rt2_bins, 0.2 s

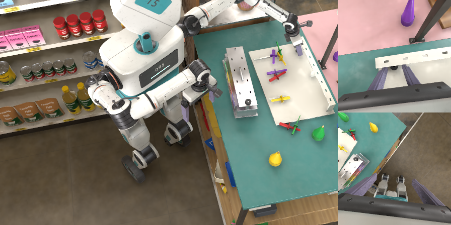R 373 14 367, 0 0 -100, 0 -100 0, 128. L 310 797 31, 19 32 -93, 87 -50 0, 52. Base. Camera 964 -540 1728, -42 29 -86, 64 76 -6

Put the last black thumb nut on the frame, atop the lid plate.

0 128 128 128 128 128 128 0 128 128 125 128 128 128 152 128 128 128
